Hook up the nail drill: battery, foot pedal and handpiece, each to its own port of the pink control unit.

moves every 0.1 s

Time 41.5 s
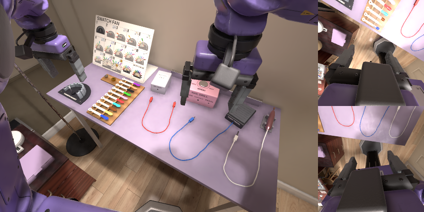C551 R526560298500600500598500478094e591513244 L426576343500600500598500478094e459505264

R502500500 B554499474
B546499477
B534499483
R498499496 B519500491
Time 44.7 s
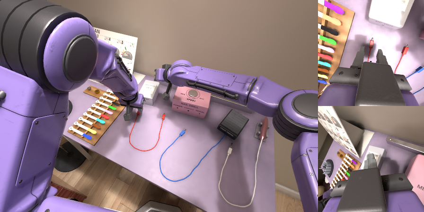C551 R498614388459560568591534525000e575560287 L474637354506597525597500477038e466519287

R487529538
R492525526504499502500
R497516514
hold
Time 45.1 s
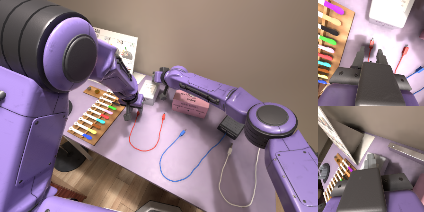C551 R495622397456556570589535528000e565572290 L474637354506597525597500477038e466519287

hold
R500500500
hold
hold
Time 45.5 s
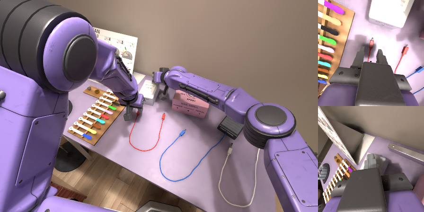C551 R495622397456556570589535528000e564573290 L474637354506597525597500477038e466519287

hold
hold
L501508502
L501516505500500500492
L501522506
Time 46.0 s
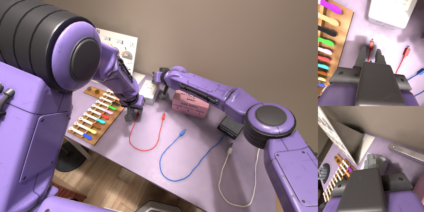C551 R495622397456556570589535528000e564573290 L474640355506597525597500477030e466521289

L501521507500500500496
L500516505
L500511503
L500506501
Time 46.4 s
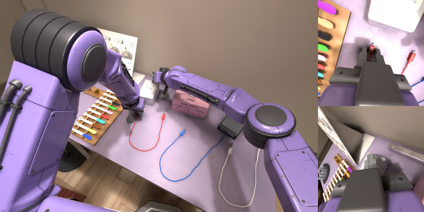C551 R495622397456556570589535528000e564573290 L475646357506597525597500477026e466525293

L501503501
hold
hold
hold
L499500499500500500474
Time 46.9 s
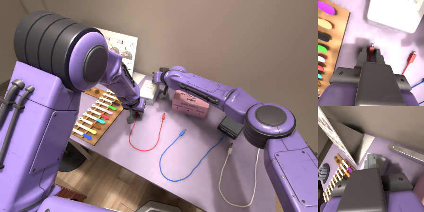C551 R495622397456556570589535528000e564573290 L475647357506597525597500477026e467526294

hold
L500500500
hold
hold
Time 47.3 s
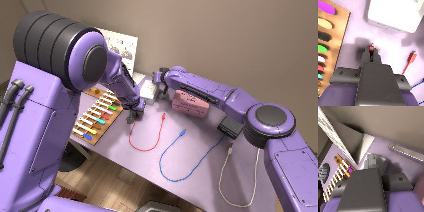C551 R495622397456556570589535528000e564573290 L475647357506597525597500477012e466526294

hold
R500510499 L501492500500501500500
R500519498e499514500 L504485500500503500500
R500522498e498514499 L513482502500505500500
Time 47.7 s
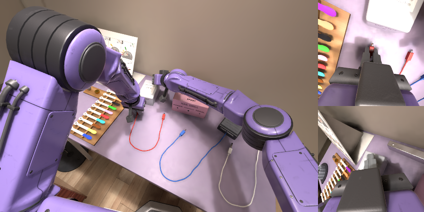C551 R495627396456556570589535528000e564574290 L476643357507597525597500475012e466524293

R501516499 L521485505500506500500
R501511500 L520491508500505500500
R500510500 L514496510e501504502
R500510500499500500500 L506500509
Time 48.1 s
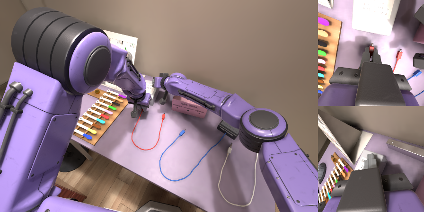C551 R495629397456555571589535529000e563577290 L482640360508597525595500470012e469524292

L503501507
L500502504500501500500
hold
L500501502500500500500
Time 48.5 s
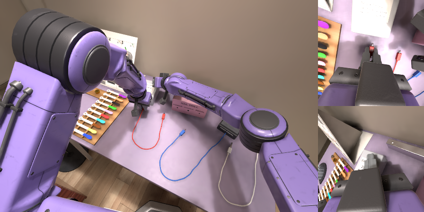C551 R495629397455554571589535529000e563578290 L482640361508597525595500469012e468525293

hold
hold
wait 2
L500502503
L500502504
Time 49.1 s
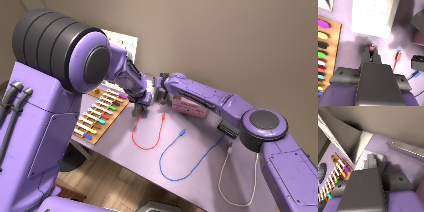C551 R495629397455554571589535529000e563578290 L483640361508597525595500469012e468525293

hold
hold
hold
L496502508
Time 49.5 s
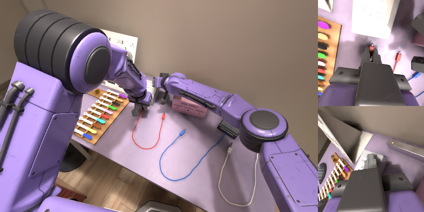C551 R495629397455554571589535529000e563578290 L483640362508597525595500469012e468525293

L493502513
L494502514
L498502512
L501502510
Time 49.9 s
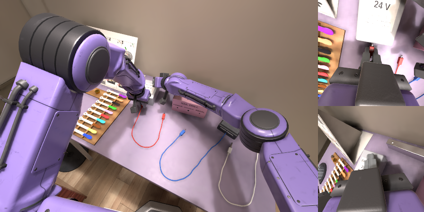C551 R495629397455554571589535529000e563577290 L481641366508597525595500469012e467527296

L502501510
L502501510
L502501512
L502502513
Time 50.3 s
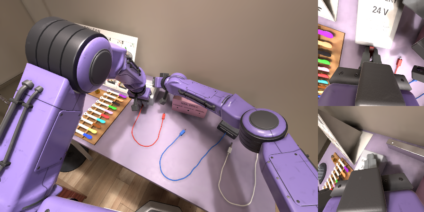C551 R495629398455554571589535529000e563578291 L482641368508597523595500469012e467528297

L502502514501500500500
L502502514
hold
hold
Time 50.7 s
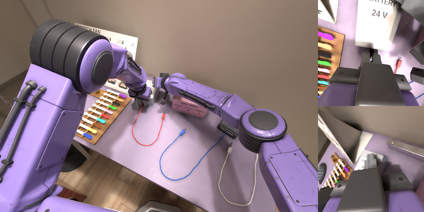C550 R495629398456554571589535529000e563578291 L482641369508597523595500468012e468529298

hold
L500502505
L498502500
L498502499
hold
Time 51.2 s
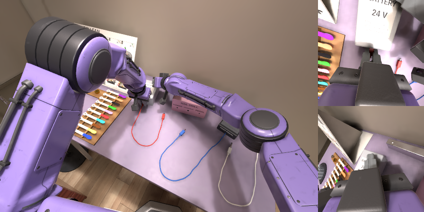C551 R495629397455554571589536529000e563577290 L482641368508596525595500469012e467528297

hold
L499501500499500500520
hold
hold
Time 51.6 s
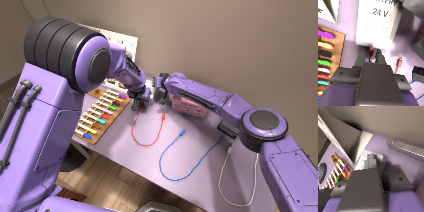C551 R495629397455554571589535529000e563578290 L482640368508597525595500469032e467528297

hold
hold
hold
L500488501
L500474500
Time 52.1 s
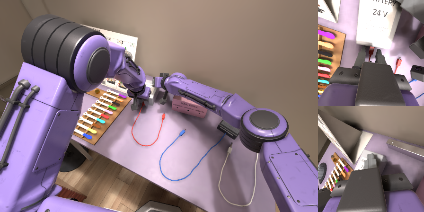C551 R495629397455554571589535529000e563577290 L482638368508597525595500469032e467527296

L500458500501503497500
R500508499498500499510 L501451500503506493500
R501498495498500499506 L502447501505510490500
R505490489497501498505 L503447501506513487500
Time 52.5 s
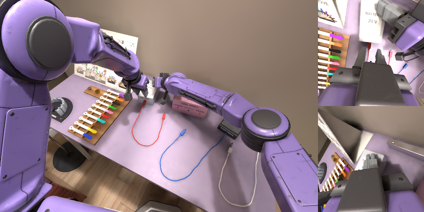C551 R495629396455555571589535529005e564576290 L482619367519594528592493461032e459516288

R506487477494503496500 L505446500506514486500
R509491467490506492509 L506445498506514485493
R510499461487509489500e511470497 L512447501505514485500e455491491
R510505460484510488508e506475497 L519454508504515485493e463500500
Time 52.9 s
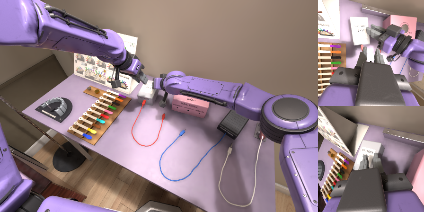C551 R498626384467567566594530517027e570565289 L485599367542586529580480444018e439509284

R511508461483511488500e501479497 L532469518504515485500e474512516
R512509461483511488508 L542484525503514484494
R511508460483511489500 L547494528503514484500
R510508459482511489503 L548498529502514484495
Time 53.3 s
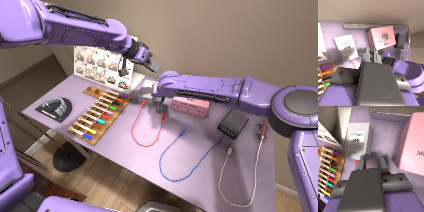C551 R501629371483582555598520500035e570557288 L498593374560577523565469431012e432516292

R509507459481511490500 L547501528502513484500
R510507458481511490500e491491499 L545507526501513483495
R511507459481511491500e493493499 L535522519501512484500
R510509460482510492500e494496499 L523536512501511486500
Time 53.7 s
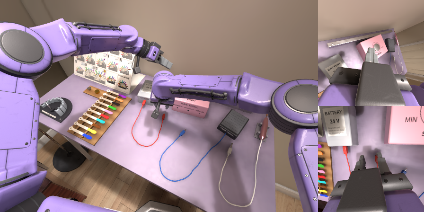C551 R504631356499593536598507483038e567552287 L515595383577563511545459421000e434534307

R507513468488507494500 L511540505501507490500
R505517478494503497500 L504535501500503495500
R503513488 L502521499
hold
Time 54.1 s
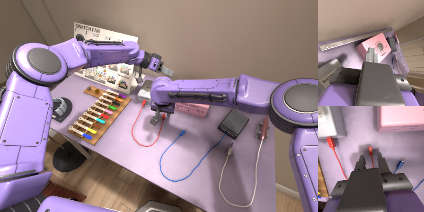C551 R506636346505596526597501477038e567552287 L518607384583556506536455418000e434546312

R501501498
hold
hold
hold
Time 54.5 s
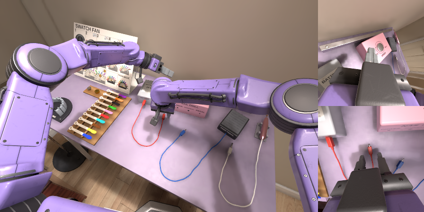C551 R506636346505597525597500477038e567552287 L518608384583556506536455418000e434546312

hold
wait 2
L500500499
L500499498
hold
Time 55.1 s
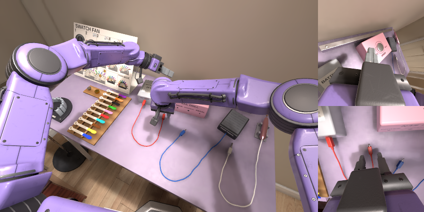C551 R506636346505597525597500477038e567552287 L518608384583556506536455418000e434546312

hold
hold
R500508502
R500516504500500500493
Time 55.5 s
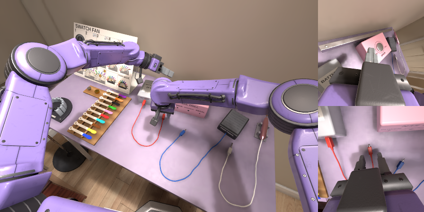C551 R506637346505597526597501477038e567552287 L518608383583556506536455418000e434546312

R500522506
R501521506500500500488e496516504
R500517504e498514503
R500511503
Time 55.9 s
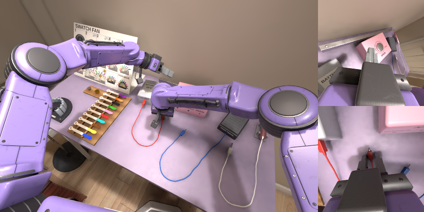C551 R507646348506597525597500477026e565558288 L518608383583556506536455418000e434546312

R500506502
hold
hold
R500500500
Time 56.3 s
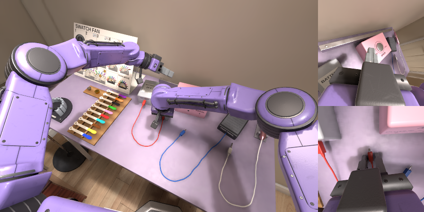C551 R507647349506597525597500477026e565559289 L518608383583556506536455418000e434546312

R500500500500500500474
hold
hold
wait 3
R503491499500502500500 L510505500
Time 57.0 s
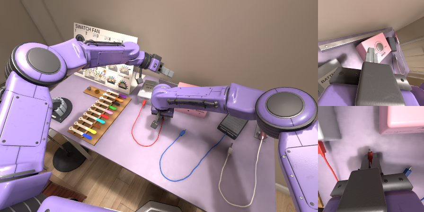C551 R506647349506597525597500477012e564559289 L518608383583556506536455418000e434546312

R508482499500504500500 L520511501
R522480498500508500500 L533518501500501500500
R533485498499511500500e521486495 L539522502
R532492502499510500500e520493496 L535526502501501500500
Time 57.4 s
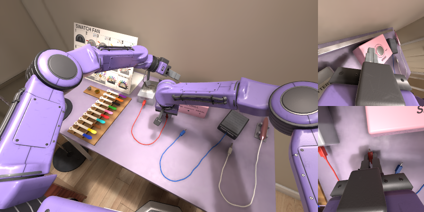C551 R512641348507597525596500471013e570553287 L526612384583556505535455418000e442552314

R522497507499506500500 L525527502
R511500507500503500500 L512522501
R504500504 L504516500
L500511500500500500500
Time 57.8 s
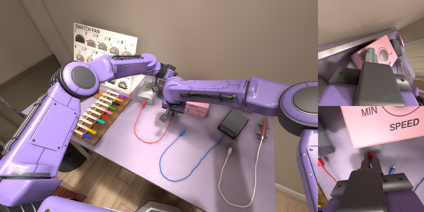C551 R519640350509597524593501463012e572553286 L534622384583556505535456417000e447559315

R501499500 L500509499
L500510499
L500511499
hold
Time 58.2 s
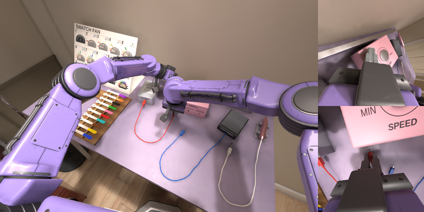C551 R520640351509597524593501463012e573553287 L535622385583555506535456417000e448560316

R500501502
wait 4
R500502503
hold
hold
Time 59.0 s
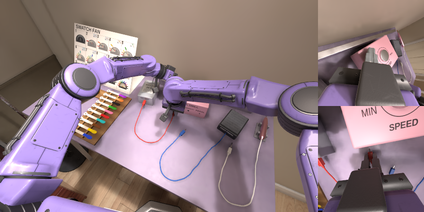C551 R519640351509597524593501463012e573554287 L535622385584554506534456417000e448560316

R501501502
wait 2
R504501503500500499500
R508501505
R509502506
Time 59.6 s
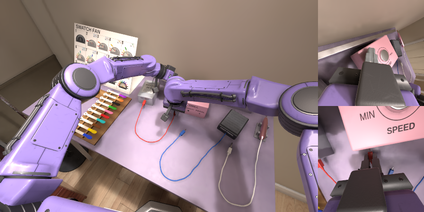C551 R521640352510596524593500463012e573554287 L535622385584554506534456417000e448560316

R507502507499500500500
R504502508
R503501509
R503501510
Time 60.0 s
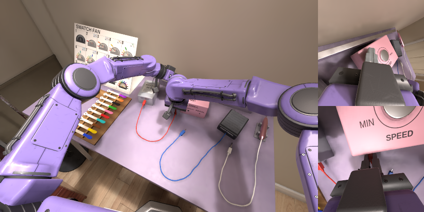C551 R522640354509597523593500464012e573555288 L535622385584554506534456417000e448560317

R505501512
R506501513
R506501514
R506501512
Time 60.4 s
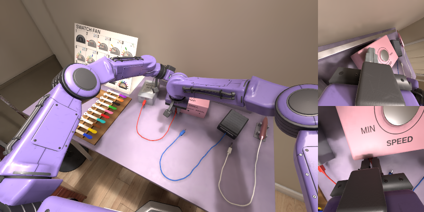C551 R523640356509597522593500464012e573556288 L535622385584554506535456417000e448561317

hold
hold
R503501505e502501500
R501501500
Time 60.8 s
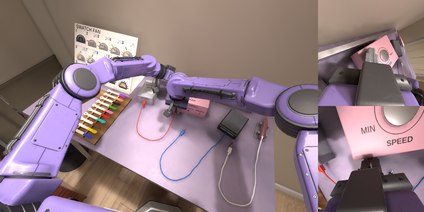C551 R523640355509597523593500464012e573556288 L535622385584554506535456417000e448560317

R501501499
hold
hold
hold
R501501499499500500520
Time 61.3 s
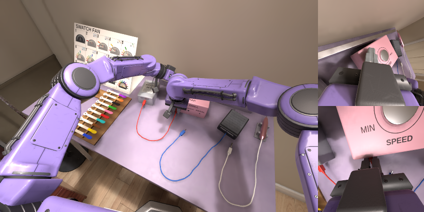C551 R523640355509597524593500464012e573555287 L535622385584554506534456417000e448560316

hold
hold
R501501502500501499500
hold
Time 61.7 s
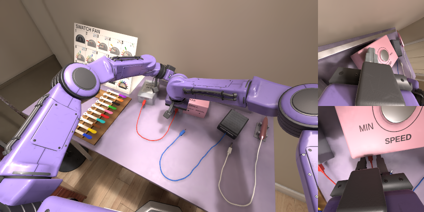C551 R523640354510597524593500464032e573555288 L534622385584555506534456417000e448560316

hold
hold
R499490496
R499481489500502500503
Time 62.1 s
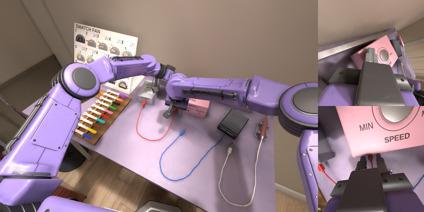C551 R523638353510596524593499463032e573554287 L535622385584554506534456417000e448560316

R500478478500508501500
R502484468499515501500e507474490
R503492461499519501500e506475490
R504499457499520500503e503477490
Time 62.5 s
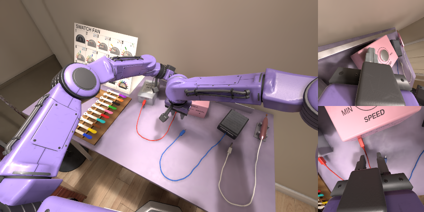C551 R523632341513597522585501447038e576544284 L535622385584554506534456417000e448560316

R505504456499520500500e501478490
R505506458499519500500e498481491
R505511468499515500500e498489495
R505516480499509500500
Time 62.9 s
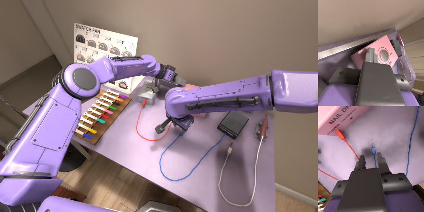C551 R524634327518597519571501430038e576537280 L535622385584554506534456417000e448560317

R504514491
hold
hold
hold
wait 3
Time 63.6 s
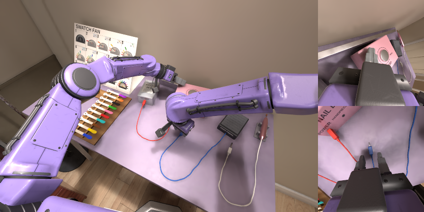C551 R525637325518597518570500428038e576537280 L535622385584554506534456417000e448560316

R501510503
R503518505500499500493
R504523506
R504522506500499499493
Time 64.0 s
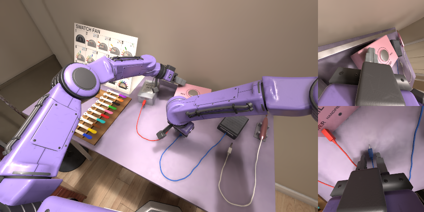C551 R526643326518597518570500429026e575540282 L535622385584554506535456417000e448560316

R503518505e499513506
R502513504e501510504
R502508503e502506502
Re500501500
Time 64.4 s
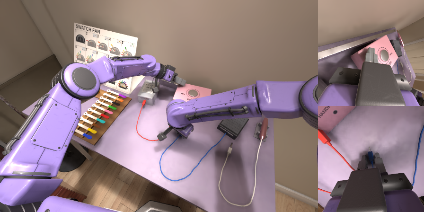C551 R526647327519596518571500429026e575544284 L535622385584555506535456417000e447560316

hold
hold
hold
R500502501499500500474
hold
